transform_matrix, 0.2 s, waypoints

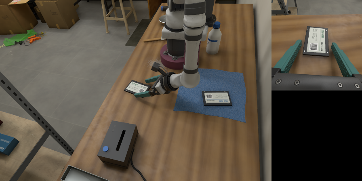R 244 -97 21, -16 -81 -57, -98 19 0, 80. Camera 729 150 602, -59 -34 -73, -35 92 -15
matrix: -0.105 -0.982 -0.159 0.244 -0.559 0.191 -0.807 -0.097 0.822 0.004 -0.569 0.021; gripper: 0.080

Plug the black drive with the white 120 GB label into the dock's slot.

matrix: -0.106 -0.982 -0.157 0.244 -0.562 0.189 -0.805 -0.099 0.820 0.003 -0.572 0.016
